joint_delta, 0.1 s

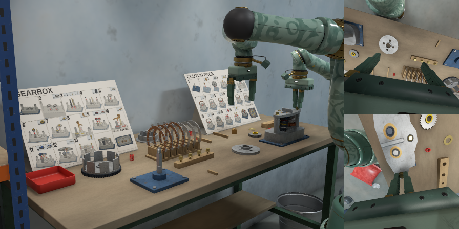R joints 53 31 -58 119 118 -144 -139, 380 -127 142, -1 1 -100, 100 -2 -1, 12. L joints 115 63 -114 127 120 -95 90, 379 275 218, 1 0 -100, 0 100 0, 110. Torso joints 358. Base. Camera -457 1378 466, 72 -66 -22, -67 -74 0

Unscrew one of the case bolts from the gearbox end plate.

R499502501500499501502510 L500499500500500500501500 B500500500
